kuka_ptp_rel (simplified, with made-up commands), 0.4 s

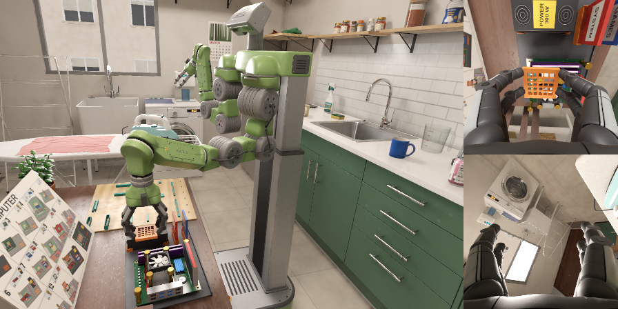R joints 72 -4 96 75 115 154 -5, 222 -631 1231, 24 -75 -62, 74 56 -39, 126, tips 18 -74 147, 18 74 147, -18 74 147, -18 -74 147. L joints 26 -7 89 29 57 -144 34, 487 391 891, 0 -1 -100, -100 -4 0, 53, tips 18 35 146, 18 -35 146, -18 -35 146, -18 34 146. Torso joints 638. Base. Camera 464 1116 1381, -28 -90 -34, -96 29 4

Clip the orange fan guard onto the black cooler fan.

R: PTP_REL {A1 -0.01, A2 -0.16, A3 0.09, A4 -0.08, A5 0.32, A6 -0.38, A7 0.33}
L: PTP_REL {A1 7.94, A2 3.16, A3 -6.90, A4 2.97, A5 -0.62, A6 1.22, A7 -7.84}
L: GRIP(38.8)
